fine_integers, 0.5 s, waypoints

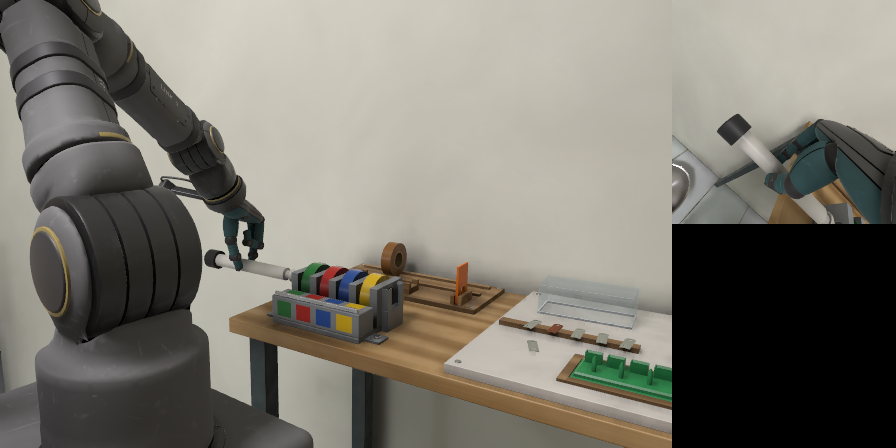R 458 297 44, 0 0 -100, 100 7 0, 7, tips 13 24 104, 13 51 105, 6 37 53. Base. Camera -190 -418 301, 76 62 -20, 63 -77 0
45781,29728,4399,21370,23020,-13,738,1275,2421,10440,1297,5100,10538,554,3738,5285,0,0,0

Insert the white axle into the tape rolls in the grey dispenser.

46227,24261,4476,21309,22954,-73,0,1363,3756,10030,1470,3803,10055,545,3736,5349,-5,6,0
